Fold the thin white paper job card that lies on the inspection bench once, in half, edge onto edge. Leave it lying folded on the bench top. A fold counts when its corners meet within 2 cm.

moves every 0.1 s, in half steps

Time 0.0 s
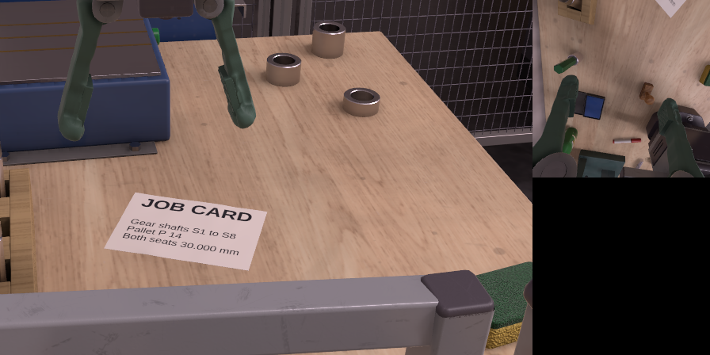C532 R483574389500600500597500525100

hold
R501508518500492500500
R502520546500478500500
R503534574500464500500
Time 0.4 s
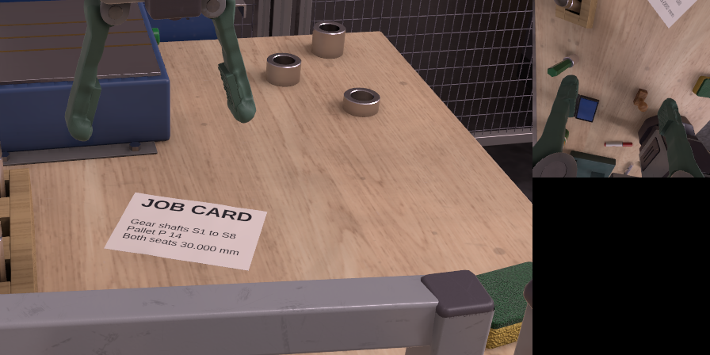C532 R483577395500600500594500535100

R502546594500452500500
R503558610500444500500
R503566618502440500500
R505576618502436502500
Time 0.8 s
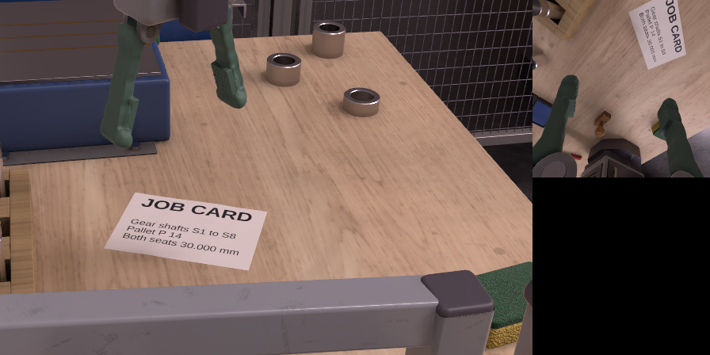C532 R484590419501600499571500570100

R505586612502434502500
R502594598502438500500
R501600576502442500500
R500596550502450502500
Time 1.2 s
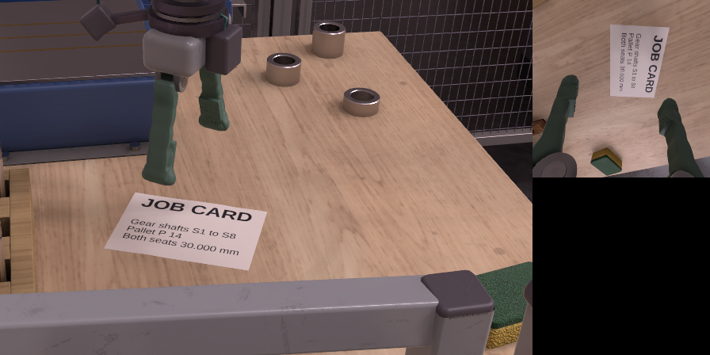C532 R484608436501600499538501593100

R499584524502460502500
R498556508502474500500
R500524500502488500500
hold
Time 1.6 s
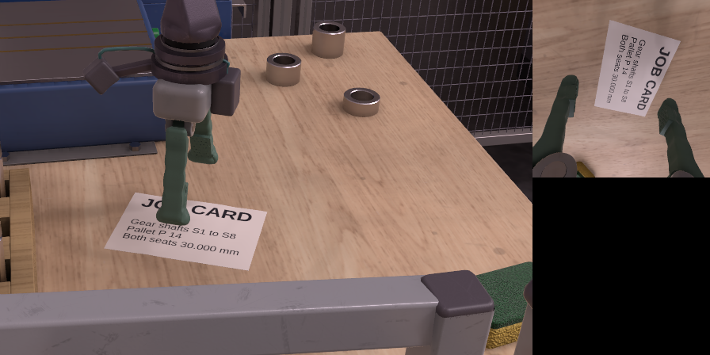C532 R484620439500600500518500598100

hold
R498504502500500500495
R496524504
R496546504502500500490
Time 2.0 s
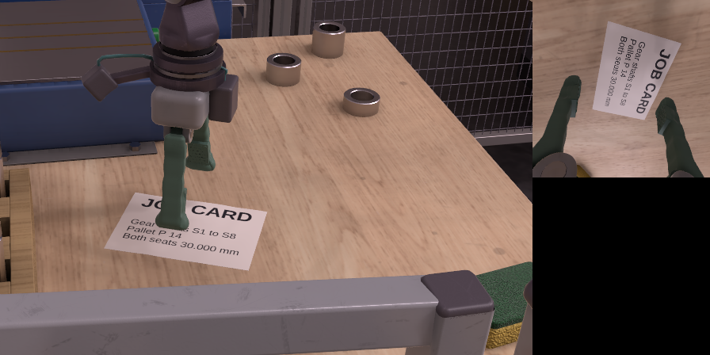C532 R484622440500600500517500598095

R498558502
R498556502
R500542502
R500524502
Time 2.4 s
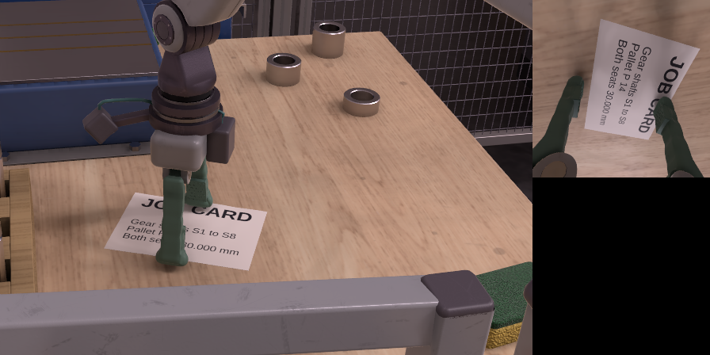C532 R484634440500600501518499598089

R500510500
R500504500
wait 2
R502502498500500500482
R504502498500500500463
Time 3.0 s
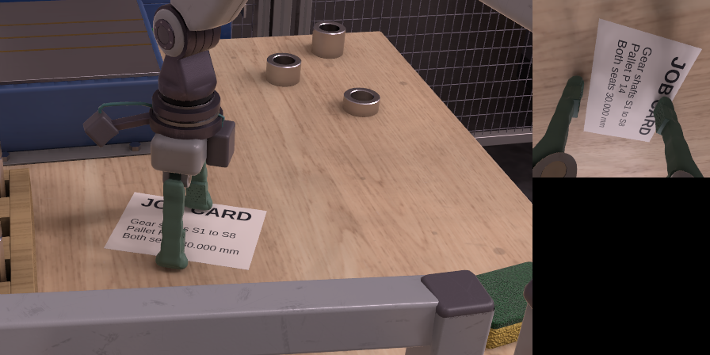C532 R484634440500600501518499598088

R502502500
hold
R502506498500500500490
R502506498500500500490
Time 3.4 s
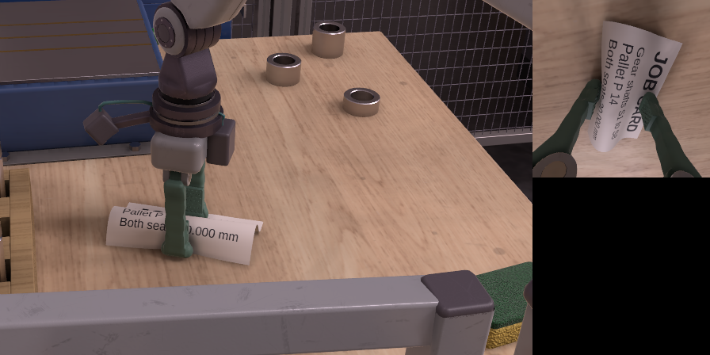C532 R483634440500600501518499598045

R502506500500500498490
R502504500498500498490
R502504498498500500492
hold
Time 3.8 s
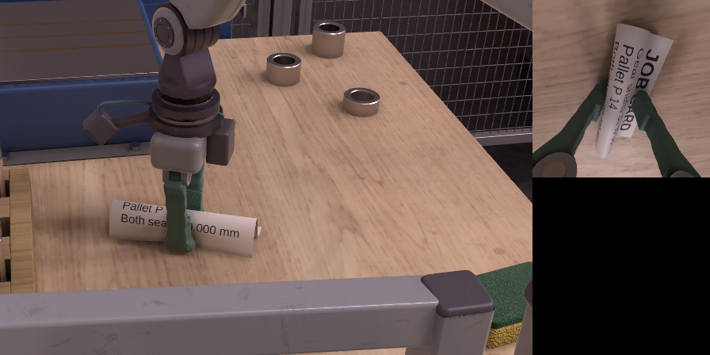C532 R484634441500600501518499598028

hold
hold
R502504498498500500490
R500502498498500500490
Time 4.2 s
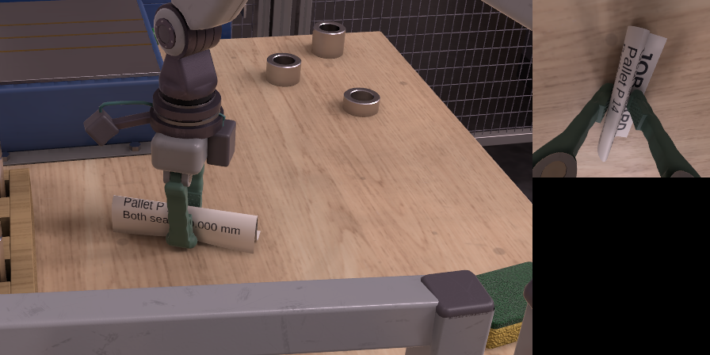C532 R484634441500600501518499598018

R500498498498500500497
hold
R500496500498500500520
R500494500
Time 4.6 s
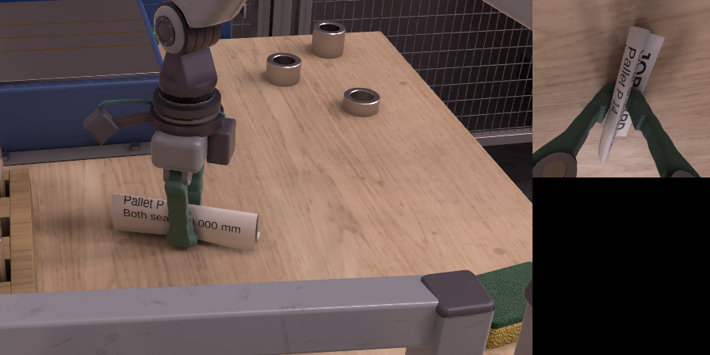C532 R484634440500600500518500598015

R500490502498500500540
R500488504494500500535
R500488506492500502540
R502490508490500502525
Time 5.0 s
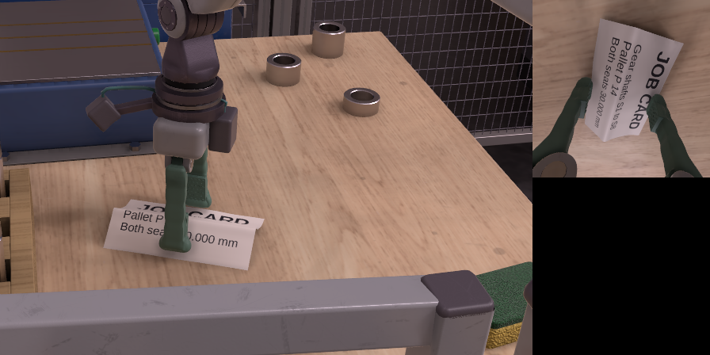C532 R484631441499600495518505598079

R502492510488500503529
R502498510488500501500
R500502508492500500500
hold
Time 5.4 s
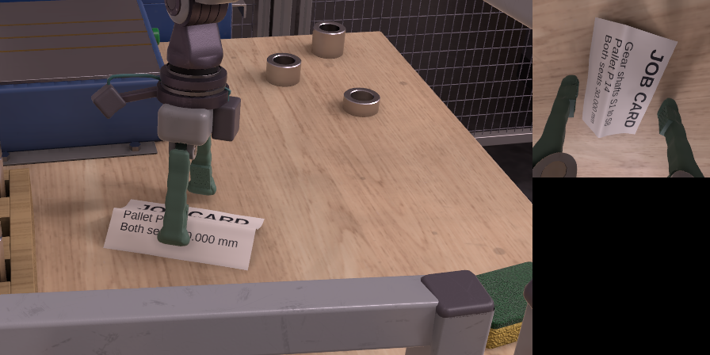C532 R484631443498599488518512598100

hold
hold
R498504498496500502500
R496508498
R498512500498500500500
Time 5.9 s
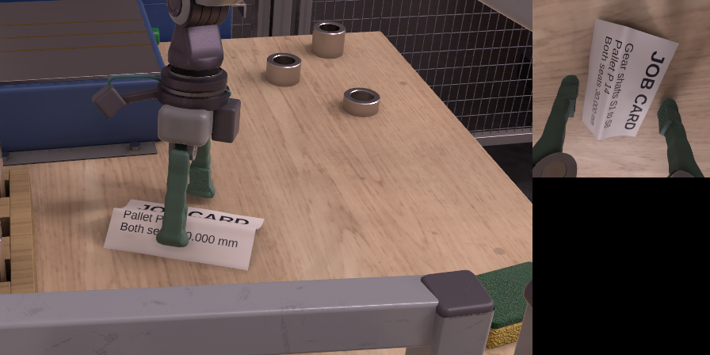C532 R484632443497599487518514597100

R500512500
R500510500
R500504500
R500504500498500500460
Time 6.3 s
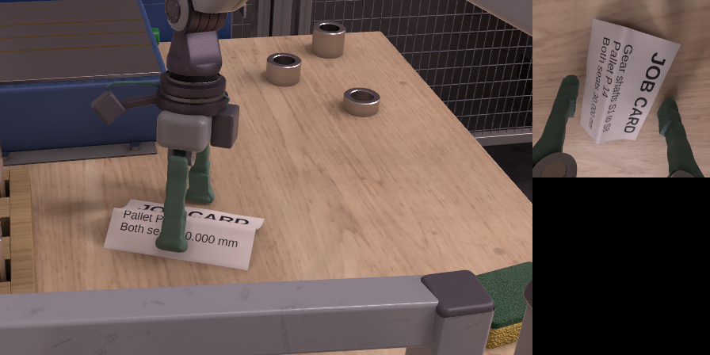C532 R484633443498599487518513597099

R500504500498500500460
R500504496498500500460
R500506492498500500460
R500506494498500500490
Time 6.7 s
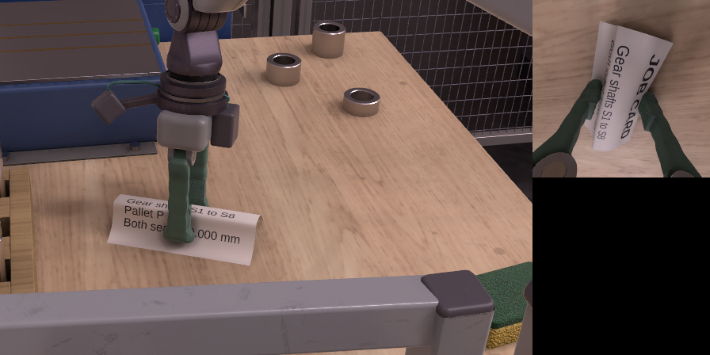C532 R484633443498599487518513597041

R500502498498500500490
R500502498498500500490
R502504502498500502490
R500502500498500500490
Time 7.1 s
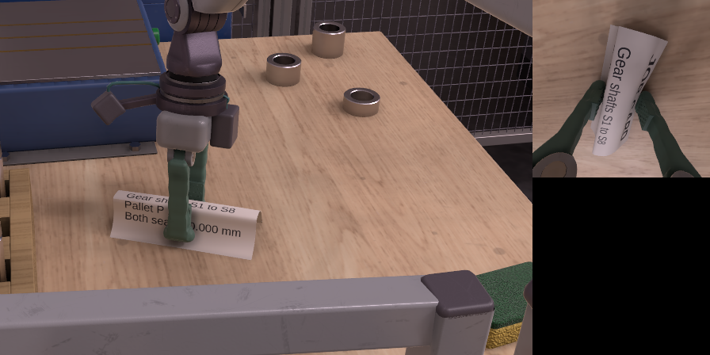C532 R483633443497599486518514597040

R500504500500500500490
R500502498
R500500498500500500497
hold
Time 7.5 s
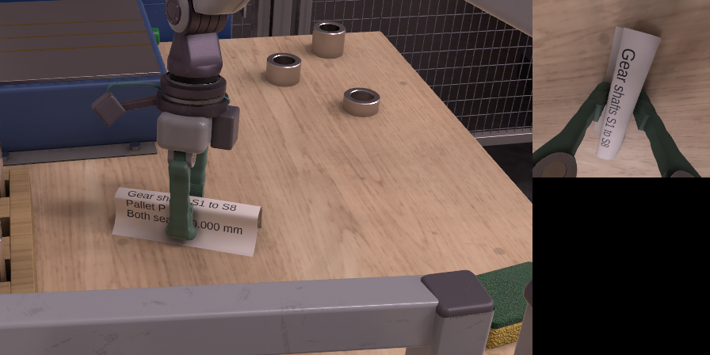C532 R483633443498599486518514597027

hold
hold
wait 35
R500500500500500500490
R500498500500500500490
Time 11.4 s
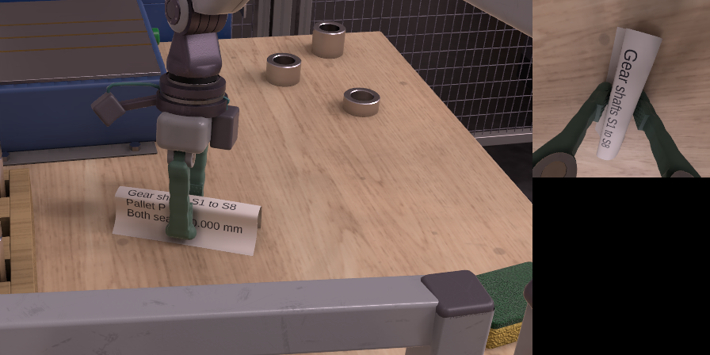C532 R483633443498599486518514597020

R500498500500500500490
R500498500500500500492
R500498500500500500492
R500498500500500500492
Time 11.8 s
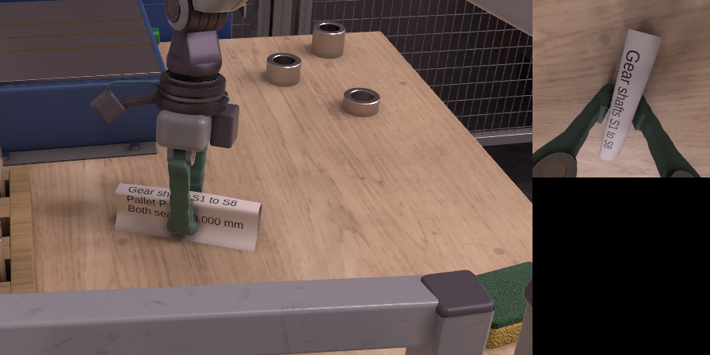C532 R483633443498599486518514597016

R500500500500500500492
hold
hold
R500500500500500500495
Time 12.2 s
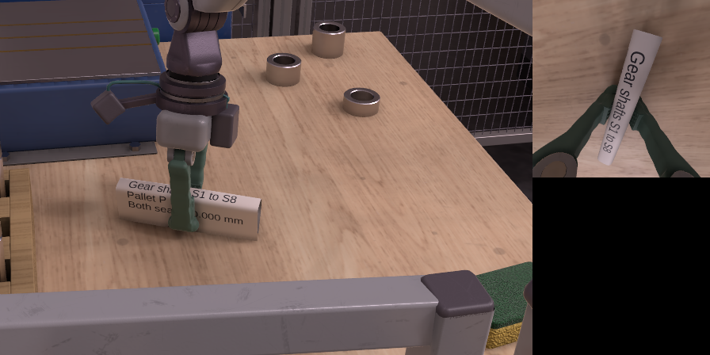C532 R483633443498599486518514597002

hold
hold
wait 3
R500498500
R500496500502500500521
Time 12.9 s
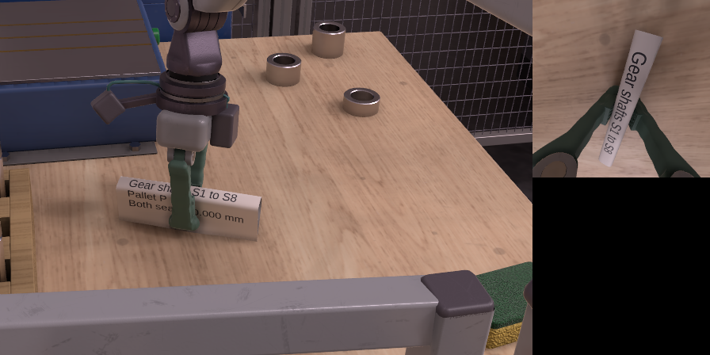C532 R483633443498599486518514597001

R500496500506500500500
R500494500510500498540
R500492500514500497500
R500490500514500497518
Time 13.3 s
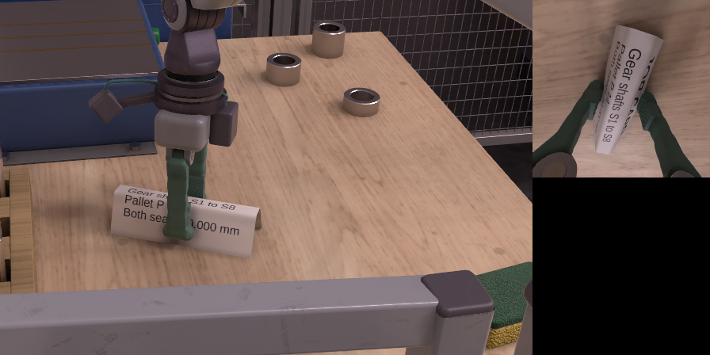C532 R484632443499600493518507598045

R498486498512500497500
R500484498510500498500
R500482500
R500486500
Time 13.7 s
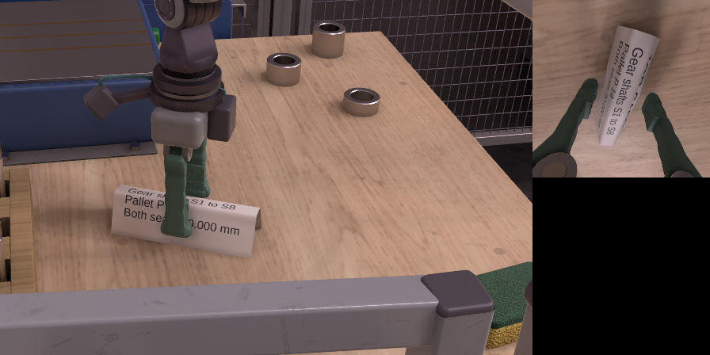C532 R483628443500600500518500598058

hold
hold
hold
R498502498494502500492
R498502496490506502460
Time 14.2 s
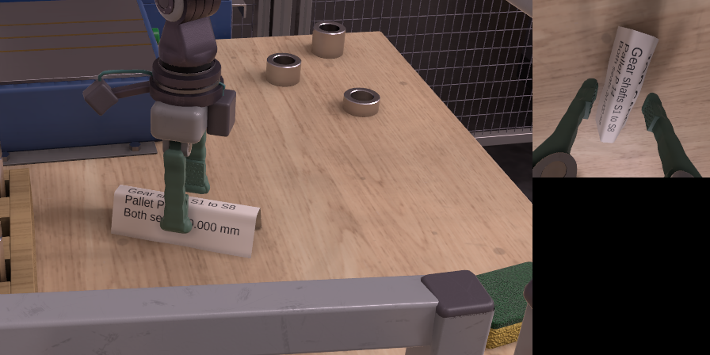C532 R483627442500600500518500598058

R500502498494506502460
R500500500498502500460
hold
hold
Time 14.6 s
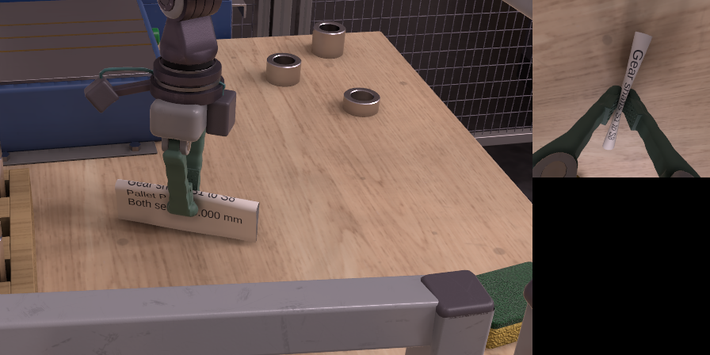C532 R483628442499600496521504598001

hold
R500500502498500500500
R502500504488500503500
R502500506476500505500
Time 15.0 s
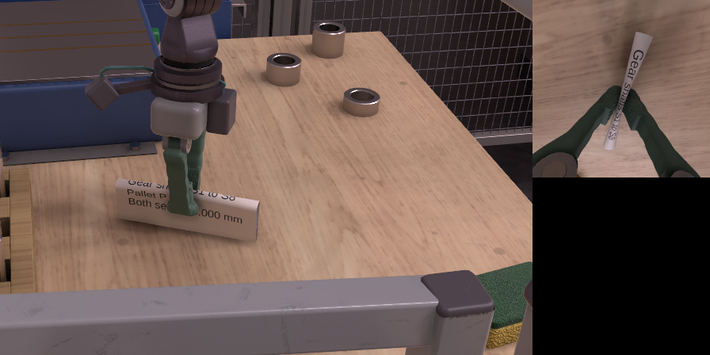C532 R483628442499600492521508597001

R502500508470500507500
R502502508470500507500
R503508516482500505500
R505512524494500502500
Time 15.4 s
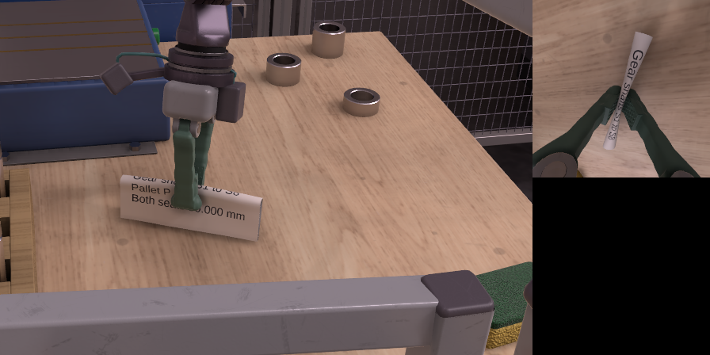C532 R484628445494596473520527594001

R505514524
R505514520500500500527
R505506516
R505496514500500500540
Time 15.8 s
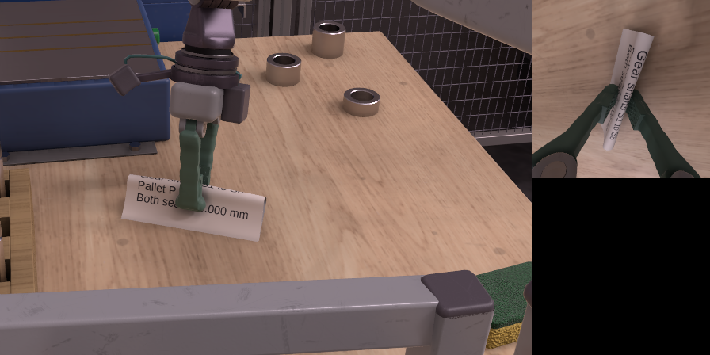C532 R485631449494596473520528594019

R503492516
R503494518502500500516
R503488512510500498500
R500480504518500495500
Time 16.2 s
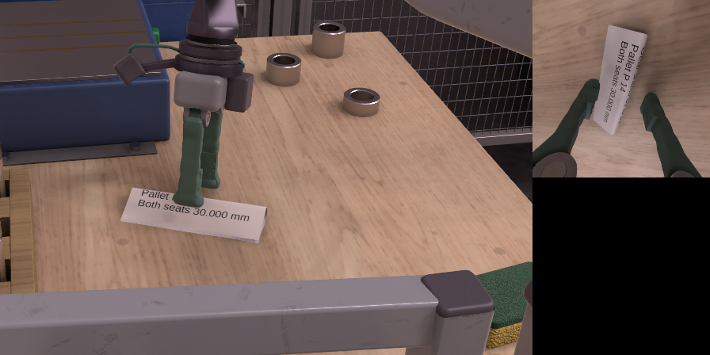C532 R486629452494596474520527594054

R498474500522500495500
R498482500518500497500
hold
R500498500
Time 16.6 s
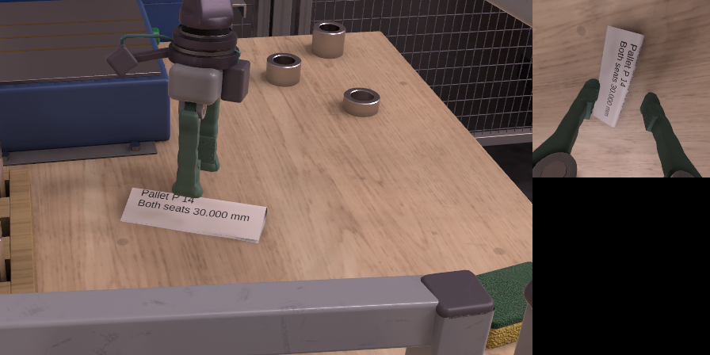C532 R485625452497599487521513597054

hold
R500500500500502500503
R500500498500522498500
R502498498502552496506
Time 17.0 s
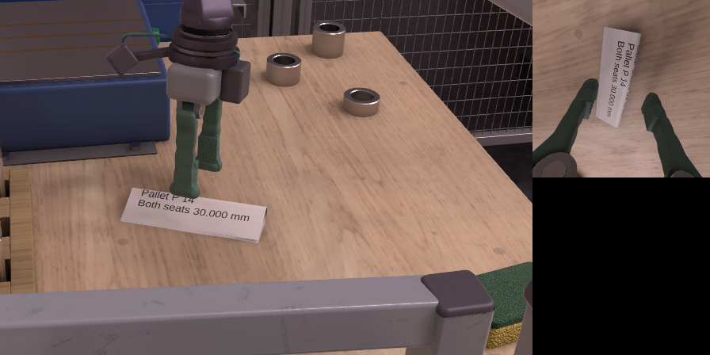C532 R485625452497599488532513594060

R502496498504574494500
R502498498504584494504
R502502498504588492500
R502504498504590492503
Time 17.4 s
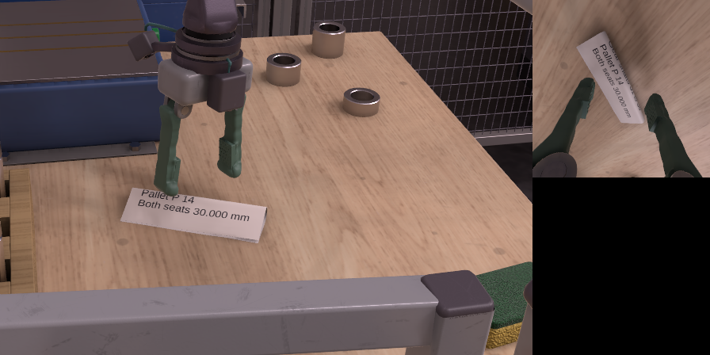C532 R486625452496600493582507557068

R502506500506590492500
R502506500506588494504
R502506500504584494500
R502506498504580494500
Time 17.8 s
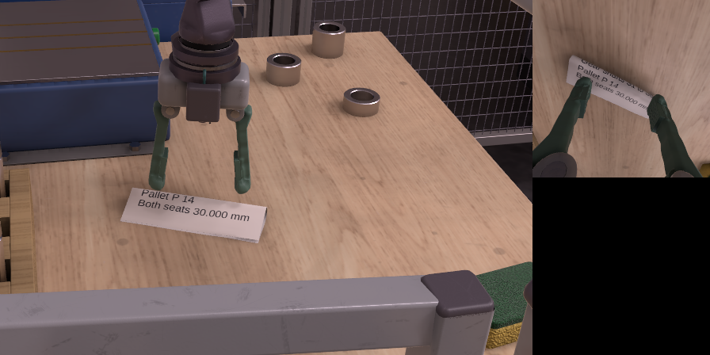C532 R486626452499600499600501497072

R502514500502554496500
R500524500502522498500
R500528500
R500524498500500500500
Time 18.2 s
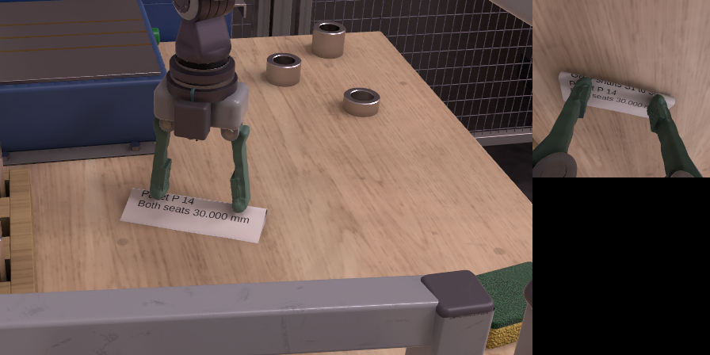C532 R486631452500600500598500480072

R500520500
R500518500
R500514500
R500508500
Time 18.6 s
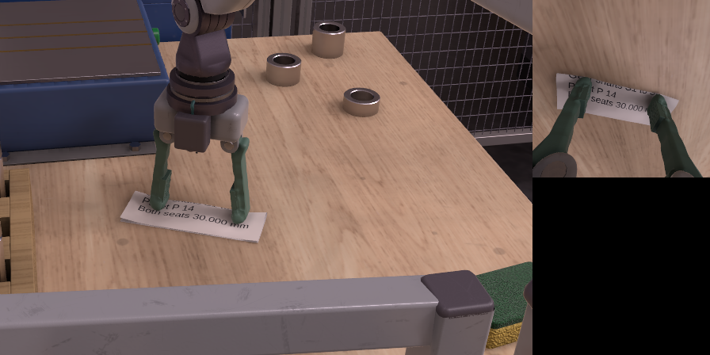C532 R486634452500600500598500480073

hold
hold
R500496500
R500484500500500500513
R500460500
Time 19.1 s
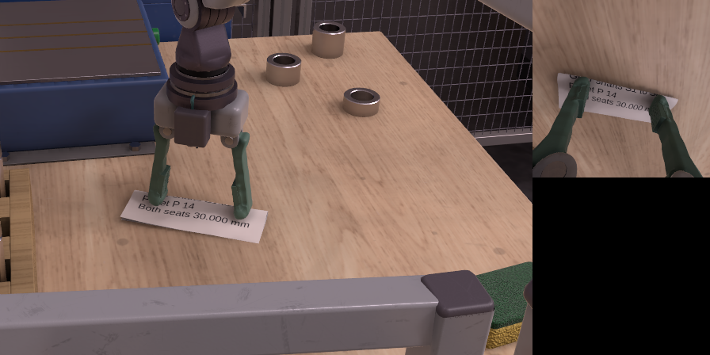C532 R487632452500600500598500480084

R500440500500500500523
R500426500
R500422500
R500428500
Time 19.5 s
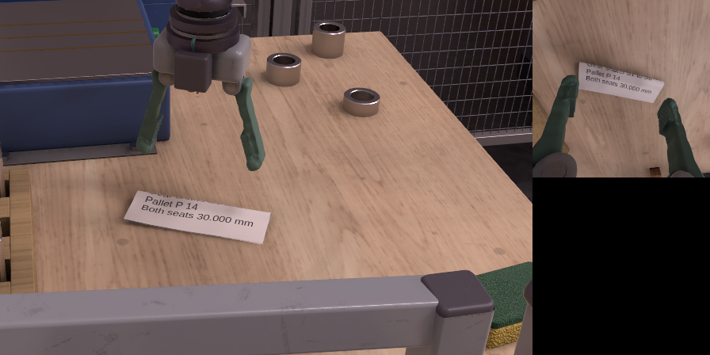C532 R487616452500600500598500480100

R500442500
R500466500
hold
hold
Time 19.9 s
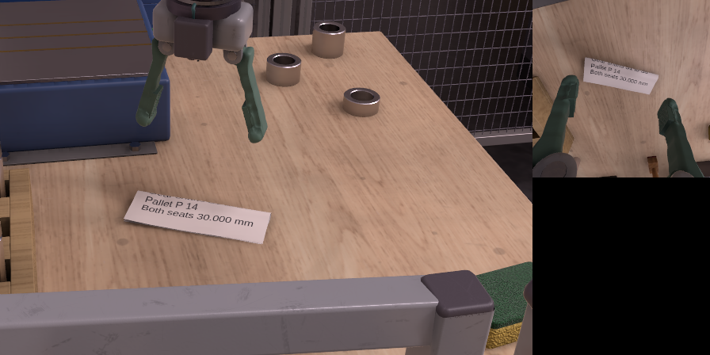C532 R487610451500600500598500480100

hold
hold
hold
hold
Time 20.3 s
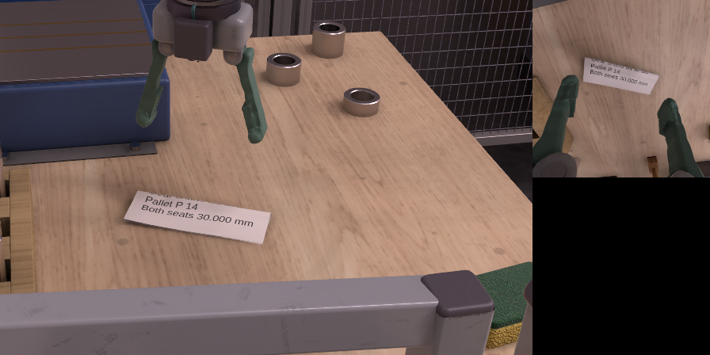C532 R487610451500600500598500480100

hold
hold
hold
hold
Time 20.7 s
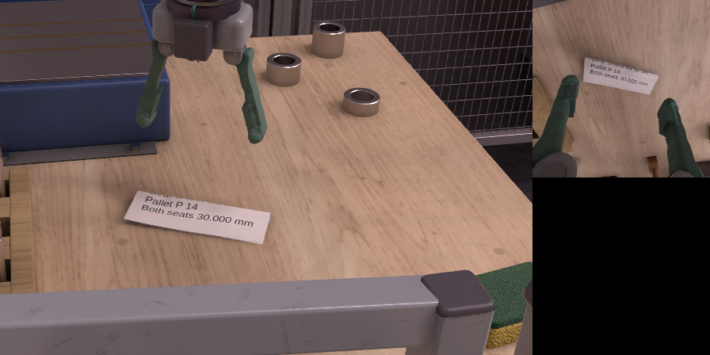C532 R487610451500600500598500480100

done
